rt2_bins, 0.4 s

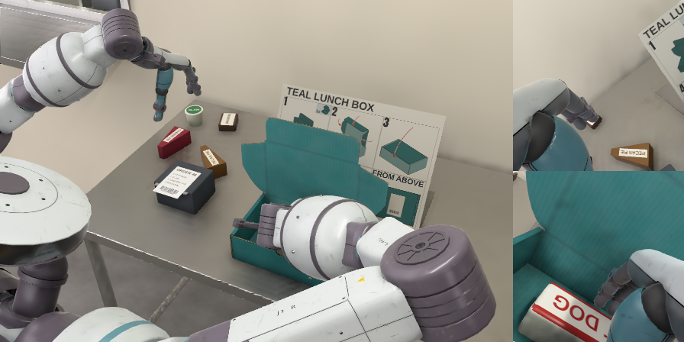R 704 -175 52, 22 2 -98, 97 10 22, 66, tips 21 14 154, 30 101 155, 5 101 155. L 774 230 277, 0 0 -100, -100 0 0, 119, tips 22 14 152, 30 -130 154, 6 -130 154. Base. Camera -163 -670 1023, 65 46 -61, 55 -83 -5

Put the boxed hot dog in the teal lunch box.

0 139 131 139 136 54 157 112 128 128 128 128 128 128 128 128 128 128 128 128 128 128 128 0 128 128 128 128 128 128 128 128 128 128 128 128
